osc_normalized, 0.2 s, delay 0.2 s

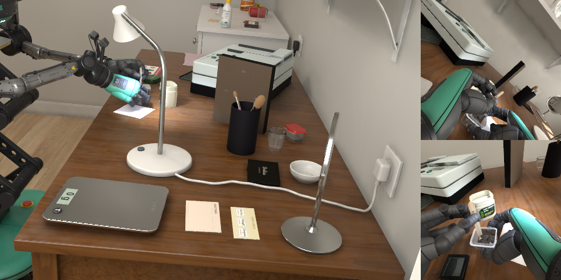R 509 46 19, 21 68 -70, 96 -28 2, 32, tips 15 21 124, 24 67 125, 7 68 125, -10 43 56, -22 42 51. L 509 66 90, 55 -83 -11, -83 -54 -9, 0, tips 16 -42 124, 24 -54 125, 6 -53 125, -11 -43 56, -22 -42 51. Base. Camera 737 -1382 529, 1 91 -41, 100 3 9

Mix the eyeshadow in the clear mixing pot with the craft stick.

[0.000, 0.000, 0.000, 0.000, 0.000, 0.000, 0.64, 0.000, 0.000, 0.000, 0.000, 0.000, 0.000, 0.000, 0.000, 0.000, 0.000, 0.000, 0.000, 0.000, 0.000, 0.000, -0.009, -0.003, 0.003, -0.036, 0.068, 0.003, 1.00, 0.000, 0.000, 0.000, 0.000, 0.000, 0.000, 0.000, 0.000, 0.000, 0.000, 0.000, 0.000, 0.000, 0.000, 0.000, 0.000, 0.000, 0.000]
